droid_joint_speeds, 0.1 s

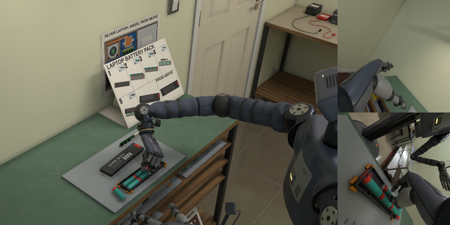R joints 68 44 -69 58 122 -91 -144, 586 -261 40, 33 43 -84, -79 61 0, 1, tips 14 36 124, 16 60 125, 7 44 74, -10 40 66, -22 39 60. L joints 20 17 9 133 35 -63 70, 550 205 314, 59 -79 -17, -80 -55 -22, 96, tips 15 12 123, 21 -106 124, 4 -106 125, -13 -107 122, -28 -104 102. Torso joints 630. Camera 554 959 1113, -2 -83 -55, -100 -1 7

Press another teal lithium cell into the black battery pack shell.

[-0.03, -0.04, 0.00, -0.06, -0.02, 0.01, -0.04, 1.00, 0.003, 0.044, -0.018, 0.006, -0.049, -0.017, 0.000, 0.000, -0.010, 0.000, 0.000, -0.010, 0.005, 0.000, -0.010, 0.00, 0.00, 0.00, -0.01, 0.01, 0.01, -0.01, 0.00, 0.000, 0.000, 0.000, 0.000, 0.000, 0.000, 0.000, 0.000, 0.000, 0.000, 0.000, 0.000, 0.000, 0.000, 0.000, 0.000]
